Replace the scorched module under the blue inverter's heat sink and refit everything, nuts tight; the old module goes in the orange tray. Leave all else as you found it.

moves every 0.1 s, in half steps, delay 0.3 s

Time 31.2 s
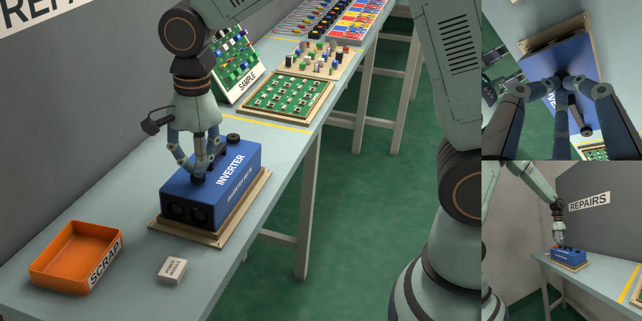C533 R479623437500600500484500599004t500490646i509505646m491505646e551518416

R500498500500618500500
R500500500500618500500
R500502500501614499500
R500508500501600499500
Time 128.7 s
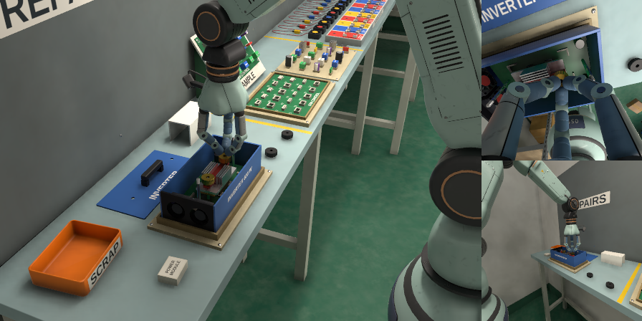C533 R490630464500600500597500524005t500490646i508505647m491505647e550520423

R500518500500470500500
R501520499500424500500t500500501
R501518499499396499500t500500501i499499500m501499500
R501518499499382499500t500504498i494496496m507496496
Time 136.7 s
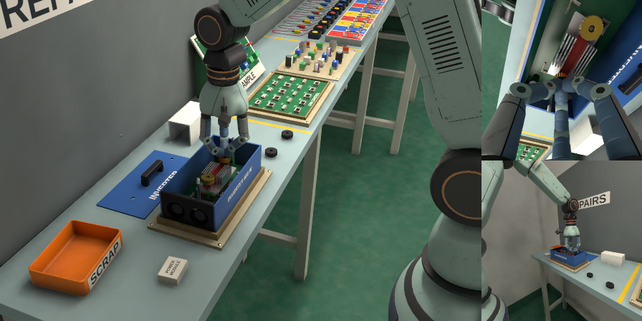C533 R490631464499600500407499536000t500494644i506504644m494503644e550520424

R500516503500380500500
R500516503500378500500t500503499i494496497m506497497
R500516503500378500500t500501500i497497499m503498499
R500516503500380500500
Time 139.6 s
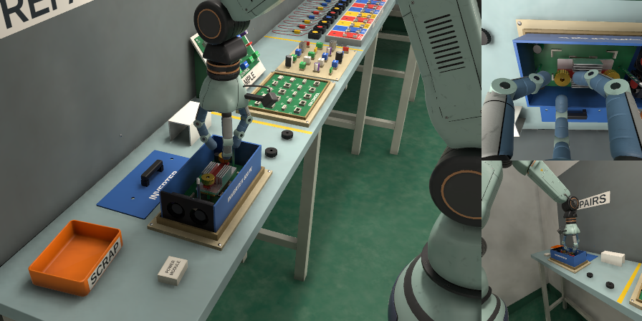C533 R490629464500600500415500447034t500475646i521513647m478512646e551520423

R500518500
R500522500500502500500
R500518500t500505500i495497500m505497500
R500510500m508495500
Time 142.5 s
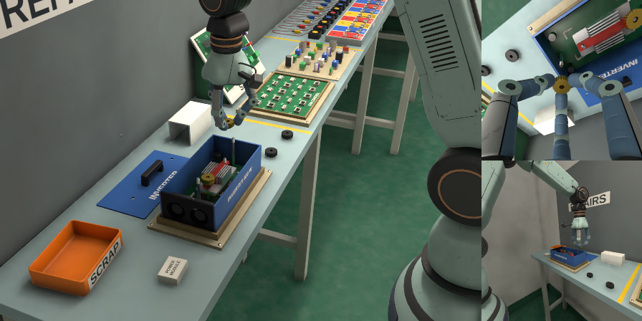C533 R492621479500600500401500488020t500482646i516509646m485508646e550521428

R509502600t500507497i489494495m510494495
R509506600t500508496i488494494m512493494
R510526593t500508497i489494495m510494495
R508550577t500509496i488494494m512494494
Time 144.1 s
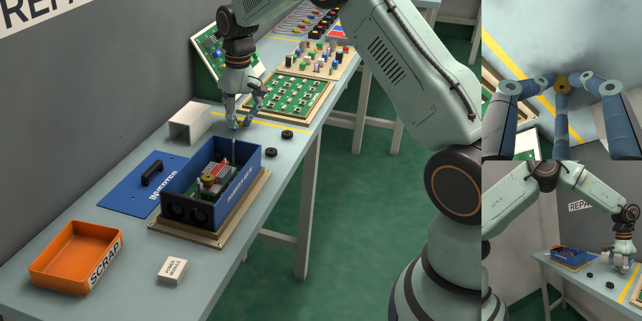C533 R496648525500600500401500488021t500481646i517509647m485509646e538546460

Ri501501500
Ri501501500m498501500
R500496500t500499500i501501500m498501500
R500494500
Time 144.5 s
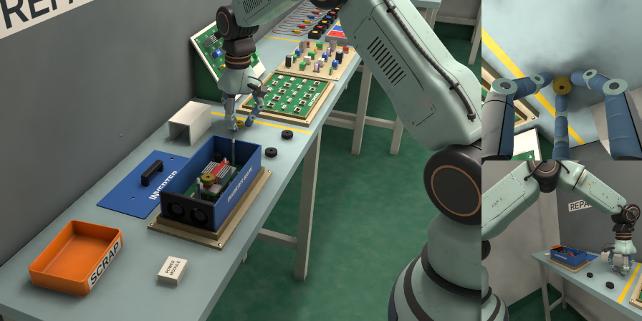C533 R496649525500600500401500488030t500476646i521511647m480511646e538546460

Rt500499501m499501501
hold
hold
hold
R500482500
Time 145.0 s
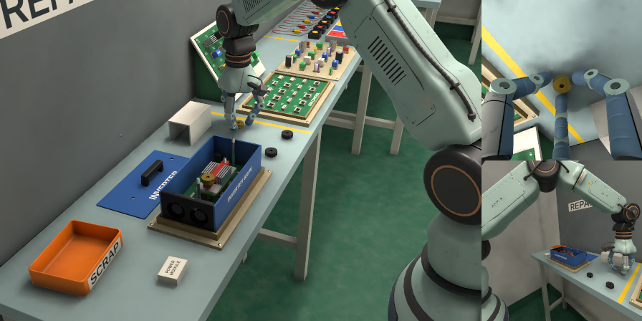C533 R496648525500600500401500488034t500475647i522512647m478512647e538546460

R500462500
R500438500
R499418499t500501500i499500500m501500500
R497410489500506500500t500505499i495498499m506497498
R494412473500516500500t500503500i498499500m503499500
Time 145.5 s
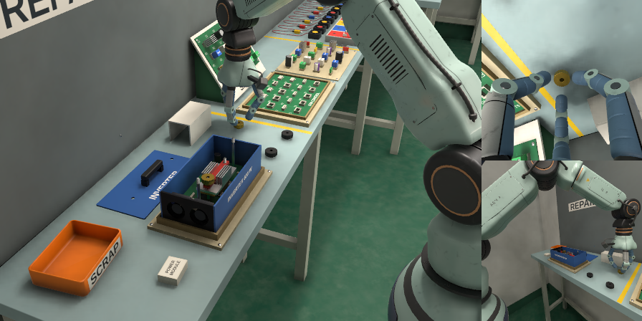C533 R496642525500600500401500488034t500475647i522512647m478512647e538545459

R491438444500532500500t500504498i495497498m506497498
R486468417499546499500t500499500i500500501m499500500
R482488403499554499500t500499500
R482498400500556500500m498501501
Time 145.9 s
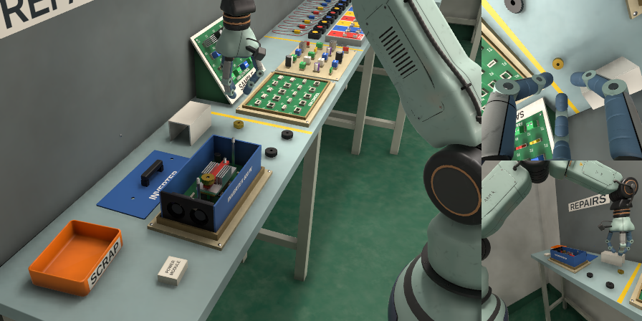C533 R495624521500600501400500497027t500479646i519511646m482511646e542537453

R482500400500558500500
R484498402499558499500
R484500402497556500500
R482500400499556501500
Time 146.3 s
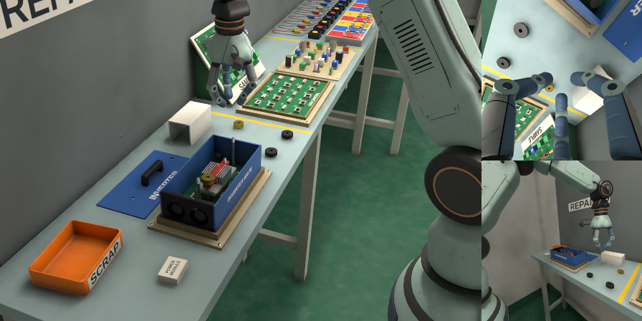C533 R492621500500600501407500536028t500478646i519511647m481511646e544528440

R482500400500556500500
R484498402500556500500
R482498400500558500500
R482500403497558500500
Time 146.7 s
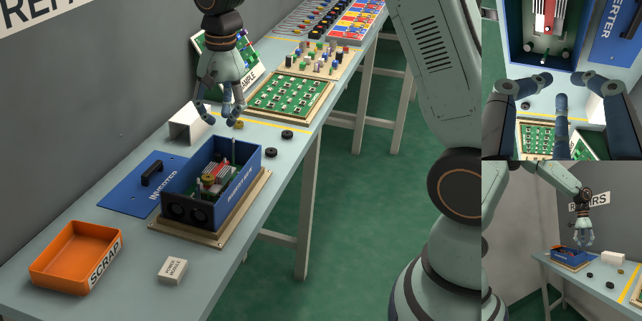C533 R488621478500600501430499572028t500478646i519511647m481511647e548522429

R484500407497554500500
R486500420500546500500
R492510447500530500500
R496516475497516500500
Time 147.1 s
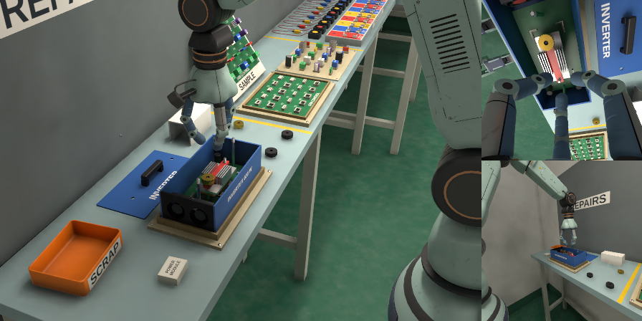C533 R484621456500600500467500594028t500478646i519511647m481511647e551519421

R498512493
R500504500
hold
hold
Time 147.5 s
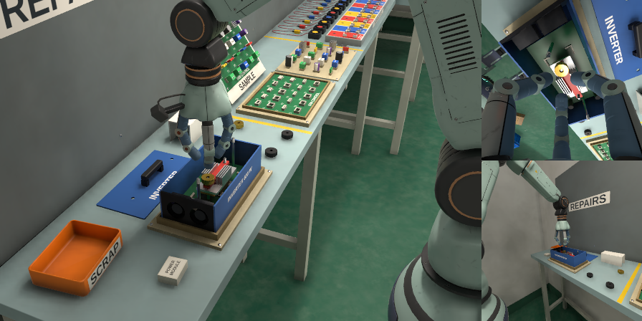C533 R483623446500600500486500599028t500478646i519511647m481511647e552518418

R500516500
R500530500
R500532500
R500530500
R500526500
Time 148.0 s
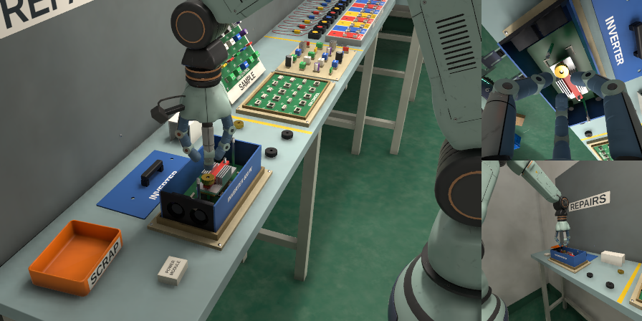C533 R483625446500600500486500599028t500478646i519511647m481511647e551518418

R500520500
R500510500
hold
hold
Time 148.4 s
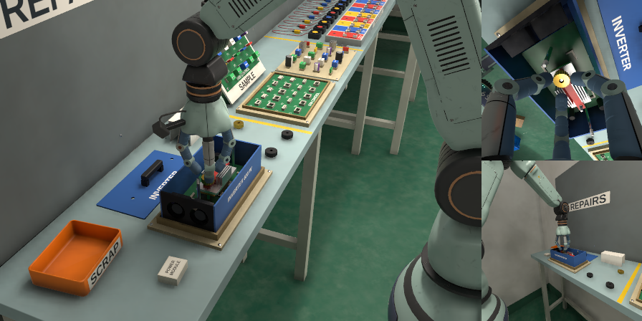C533 R483631446500600500486500599028t500478646i519511647m481511647e548520420

Rt500511500i495497499m509495500
hold
Rt500507500i495497500m505497500
Rt500502499i498499500m502499499
Rt500506496i492496496m508495495
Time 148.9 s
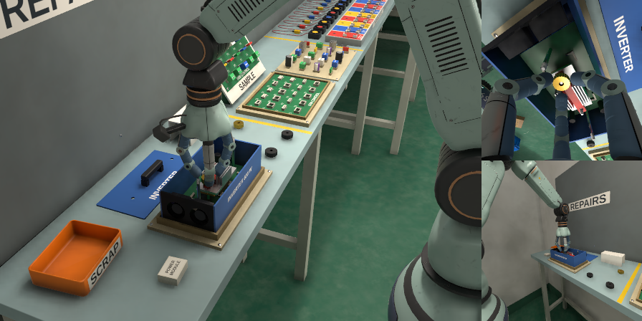C533 R482633446500600500486500599026t500480646i518511647m482510647e548520420

Rt500507496i493496496
Rt500509497i492495497m509494496
R500504500i494496497m507496497
Rt500505498i493496497m508495496
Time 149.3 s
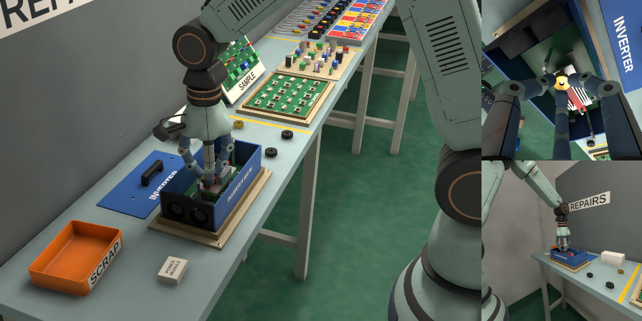C533 R483632446500600499486501599016t500484647i514508646m487508647e548520420

Rt500506497i492495496m509495495
Rt500507497i491494495m510494495
Ri490494495m511493494
Rt500508496i489493494m512493493
Rt500509495i488493493m513492492
Rt500510495i487492492m514492491
R500510500t500511495i486492492m515491491
R500516500t500512494i485491491m516490490
R500522500t500513493i484490490m517490489
R500528500i483490489m518489488
R500534500t500514492i482489488m519489487
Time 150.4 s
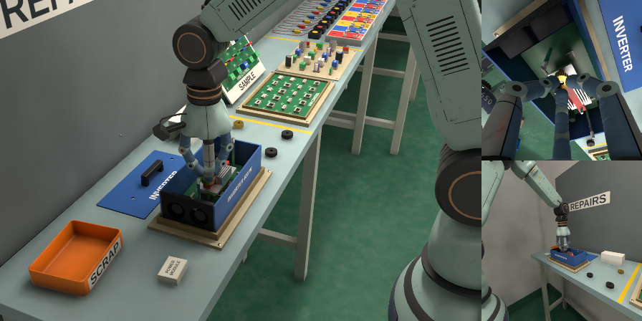C533 R483632446500600500486500599011t500488646i513507646m489507646e548520420

R500538500t500515492i481489488m520488487
R500540500501492499500t500516492i480488487m521488486
R500540500500478497500t500517492i479488487m522487486
R500540500500470497500t500517491i478487486m523487485
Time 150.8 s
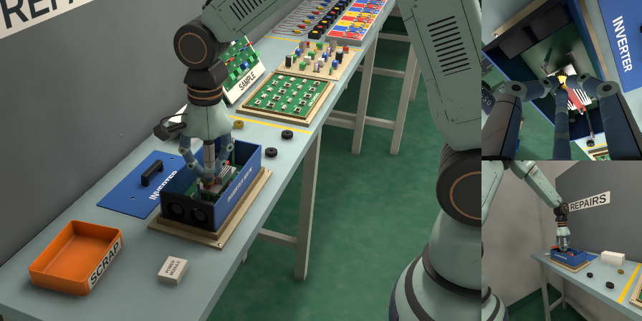C533 R483632446499600500486500599011t500488645i513507645m489507645e548520420

R500540500500466497500t500518491i478486485m525487484
R503540500499464499500t500519490i478485484m527487483
R503540500499464499500t500519489i478484483m528487482
R503540500500464500500t500520489i478483482m529487481
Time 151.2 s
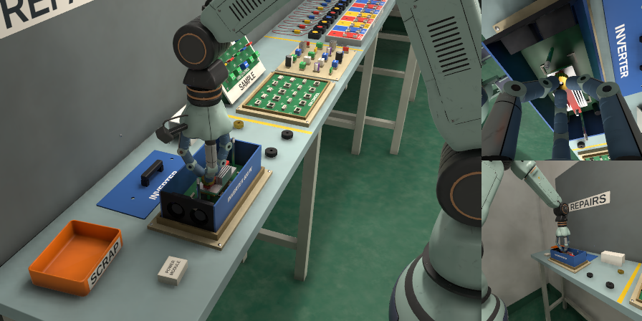C533 R482632446499600500473500596011t500488645i511509645m487505645e548520420

R503540500500462500500t500521488i477482481m530487480
R504540501500462497500m531486479
R503540503500462497500
R504540501499462499500
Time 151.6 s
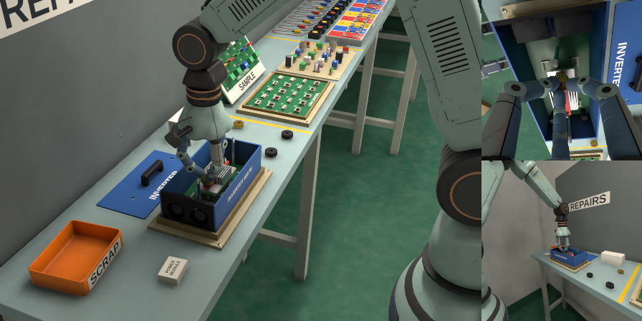C533 R482632446499600500449499586011t500488645i509510645m486504645e548520420

R504540501499464499500
R503540503499464499500
R501540501499464499500
R503540503499464499500
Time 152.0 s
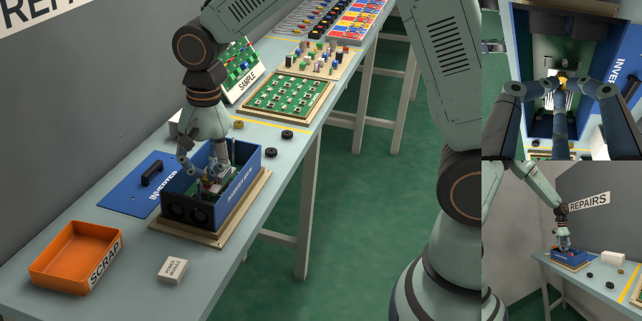C533 R482632446499600500428499569011t500488645i510510645m486505645e548520420

R503540503500464497500
R503540503500464497500
R503540503499464499500
R503540503499472499500
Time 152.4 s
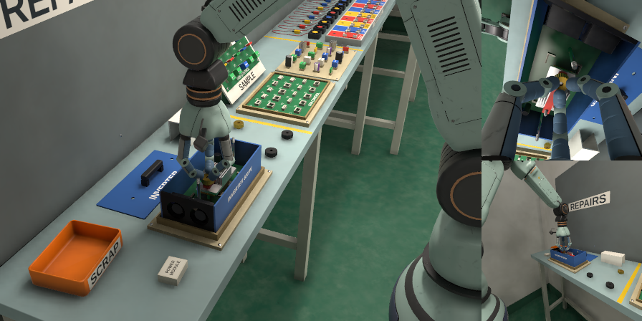C533 R482632446499600500413499548011t500488645i510510645m486505645e548520420

R503540503499486499500
hold
hold
R503520503
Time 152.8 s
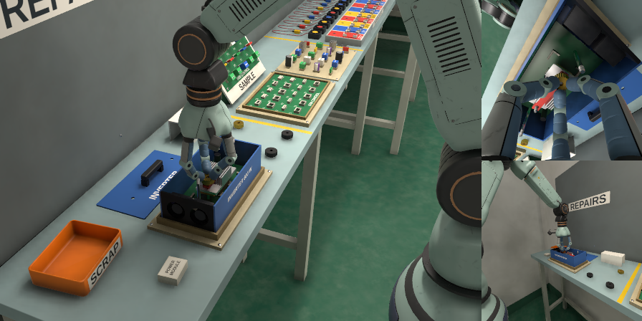C533 R482632446499600500403499526011t500488645i510510645m486505645e548520420

R503502503t500514492i483486487m523490486
R503492503t500501498i497494496m507499496
R503486500500504500500t500500501i499496499m504500499
R503486500500526500500t500509496i487489492m515494492
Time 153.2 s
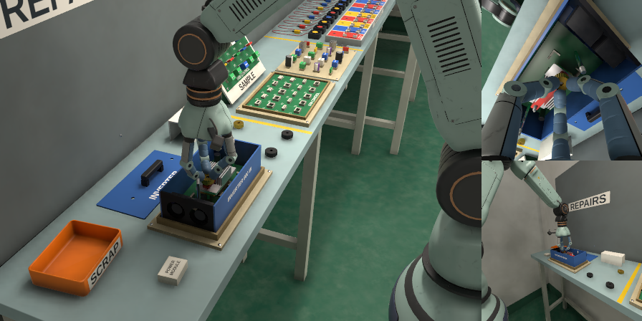C533 R482632446499600500403499524011t500488645i510510645m487505645e548520420

R500496500500552500500t500515492i480488486m519489486
R499500501501576499500t500519488i477487482m522487482
R500500500501594499500t500497502i504503503m497502503
R500500500500602500500t500505498i494497497m508497497
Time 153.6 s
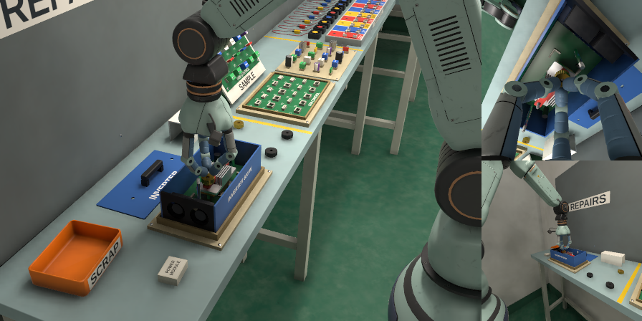C533 R483630446500600500405500532002t500490644i507505643m493504643e549519419

R500502500500604500500t500513492i484491488m518491488
R500502500500604500500t500497501i504503502m497503502
R500500500501604501500t500498501i501502502m499501501
R500500500503604500500t500496502i505503503m496503502
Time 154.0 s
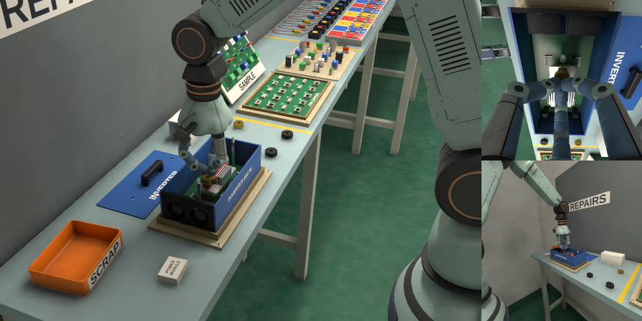C533 R483630446500600500445500583000t500491644i507503643m494503644e549519419

R500500500501604499500t500503499i496498498m505497498
R500502500500604500500t500513493i484491489m516491489
R500502500500604500500t500521487i475486480m525486480
R500500500500604500500t500517490i479488484m521488483
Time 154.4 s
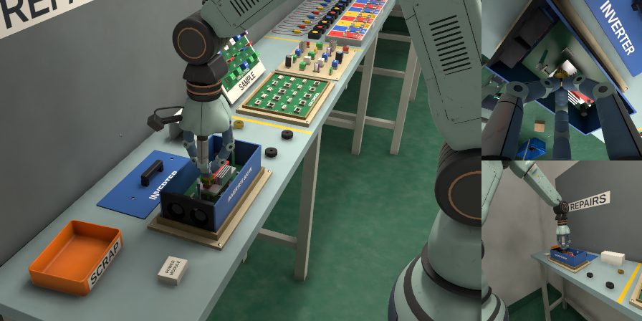C533 R483630446500600500520500598003t500490645i508505645m493504645e549519419

R500500500500602500500t500497503i504502504m496502504
R500508500500586500500t500496502i503502502m498501502
R500516500501560499500t500497501i502501501m498500501
R500518500501508499500t500498500i502501501m497501501
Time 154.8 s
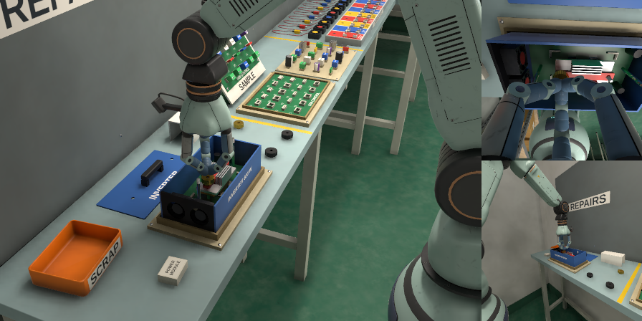C533 R482630446500600500583500555000t500493644i506503643m495503643e549520419

R500518500500456500500t500499501
R501518499500418500500m497502502
R501516499499396499500t500498502i502501502
R503518500499386499500t500498503
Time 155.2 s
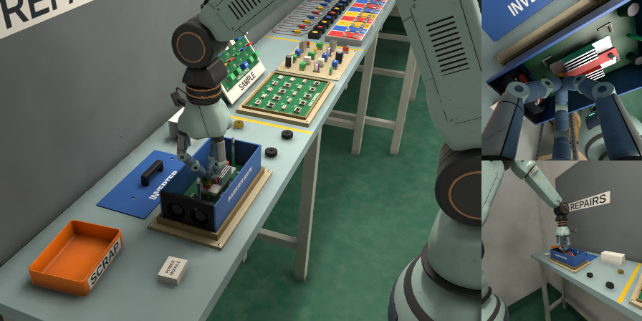C533 R482632446500600500598500518002t500491645i508504645m493503645e548520420

R503518500499384499500i501501503m497503503
R503518500500384497500t500498503i502501503
R504518501500386497500t500497503
R504520501499386499500m497503503
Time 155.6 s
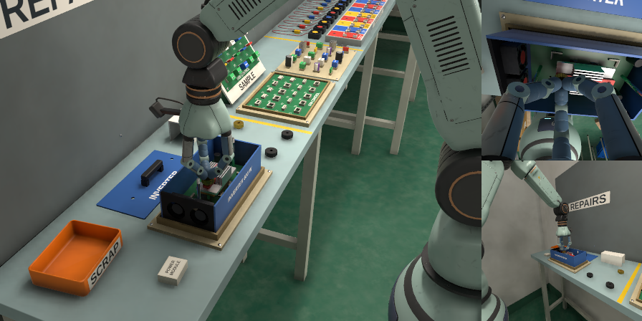C533 R482632446499600500563501577001t500491645i508505645m492504645e548520420

R504520501499384499500i503502502
R504520501501384499500t500496502i504502502
R503520503501384499500
R503520503500384497500t500495502m496503502
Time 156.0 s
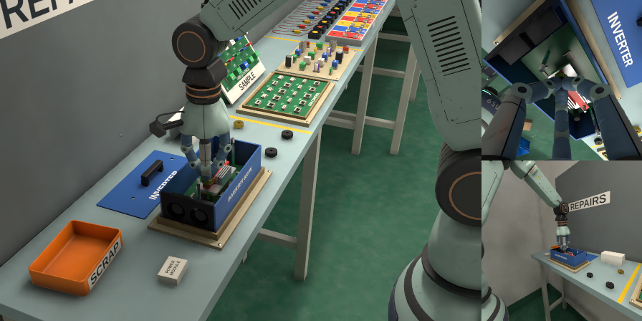C533 R482631446499600500484500599001t500492646i507504646m492504646e548520419

R503520503499384499500
R503520503500384500500m495504503
R502520504500384500500t500494503i504503503m495504503
R502520504501384499500
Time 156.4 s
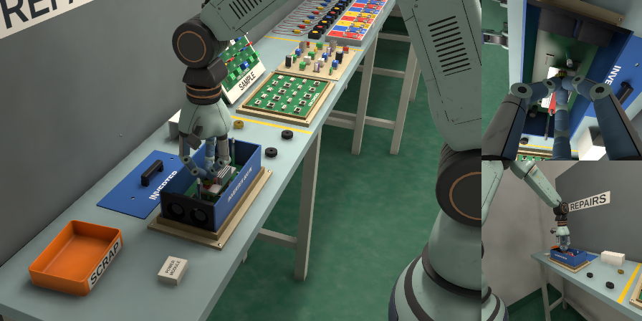C533 R482631446500600500415500553001t500492646i508504646m493504646e548520419

R500520503501384499500m494504503
R500520503500384500500
R500520503499384499500t500493503i504503503m494504503
R500520503500384500500i505503503m494504503
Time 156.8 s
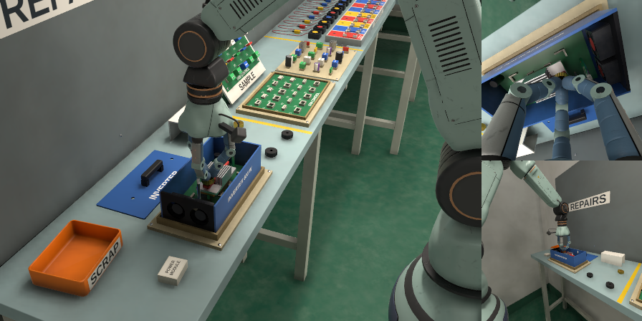C533 R482631446499600500404499471002t500491646i508504646m493505646e549520419

R500520503500384500500
R500520503500384500500t500492503
R499520501501384499500m493504503
R499520501500384500500
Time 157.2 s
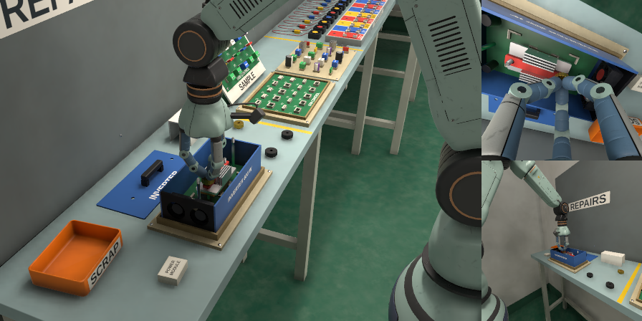C533 R483631446499600500458499409002t500491646i508505646m492505646e549520419

R500520500499388499500t500492503i506503503
R500520500500404500500
R500520500500424500500
R500520500499456499500t500492504i507503503
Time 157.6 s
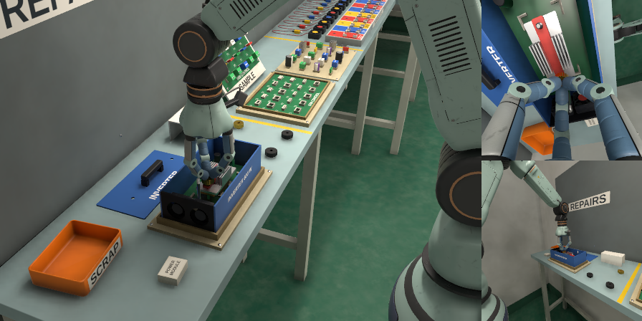C533 R483631446499600500541500409003t500491646i508505646m492505646e549520419

hold
Ri508503503m494504504
Rm494504504
R500518500t500487504i511504504m490506504
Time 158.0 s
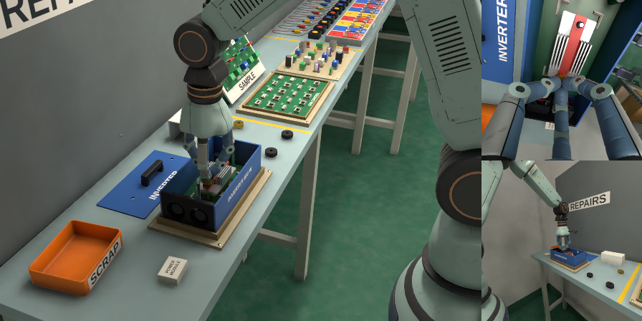C533 R483631446499600500582500442003t500490646i507505646m491505646e549520419

R500506500t500486503i512505503m489507503
R500496500501502499500t500486503
R500494500500526500500t500498500i507503502m490506503
R501494499500558500500t500510498i493497498m502499500
R500496500500588500500t500513495i486493494m513492494
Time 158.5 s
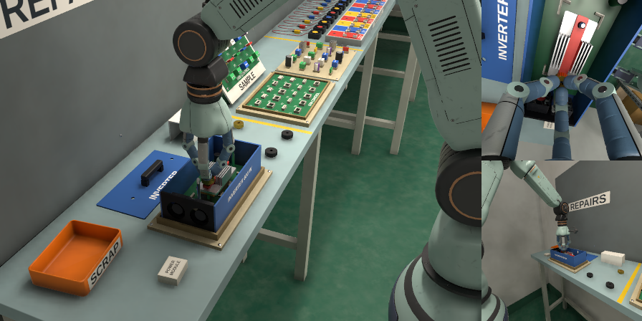C533 R482631446500600500582500443013t500483649i512507647m489506647e549520419

R497500500500608500500t500519490i476487486m523484486
R497502500501616499500t500523486i471484478m530481477
R500500500501618499500t500519488i476486481m525485480
R500500500500618500500t500498504i503503504m497502504
